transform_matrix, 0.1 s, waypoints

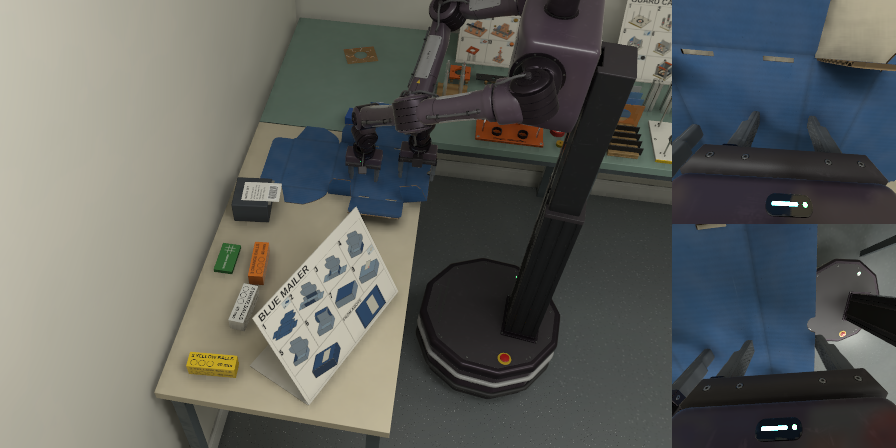R 347 -28 853, -1 -1 -100, -99 -13 1, 88. L 510 11 836, 2 -14 -99, 99 12 0, 69. Base. Camera 140 1502 2382, 19 -62 -76, -95 -30 0
right matrix: 0.129 -0.992 -0.005 0.347 -0.992 -0.129 -0.005 -0.028 0.004 0.006 -1.000 0.853; gripper: 0.088
left matrix: -0.119 0.993 0.018 0.510 0.983 0.120 -0.139 0.011 -0.140 0.001 -0.990 0.836; gripper: 0.069
base: 0.000 0.000 0.000

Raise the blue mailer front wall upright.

right matrix: 0.121 -0.985 0.126 0.363 -0.993 -0.120 0.014 -0.026 0.002 -0.127 -0.992 0.880; gripper: 0.086
left matrix: -0.120 0.993 0.016 0.505 0.982 0.121 -0.143 0.011 -0.143 -0.001 -0.990 0.828; gripper: 0.070
base: 0.000 0.001 0.001
